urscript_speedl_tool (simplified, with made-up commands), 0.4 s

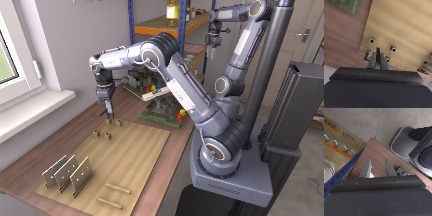R 301 368 1161, 0 100 0, 29 0 -96, 40. L -228 491 750, 4 100 3, -4 4 -100, 11. Base. Camera 1482, 1 54 84, 100 -2 0

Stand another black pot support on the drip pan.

right: speedl(in_tool([0.000, 0.000, 0.000, 0.00, 0.00, 0.00]), a=5)
right: rq_move(162)
left: speedl(in_tool([0.045, -0.038, 0.000, -0.01, 0.01, 0.71]), a=5)
left: rq_move(255)
set_base([0.000, 0.000, 0.000])
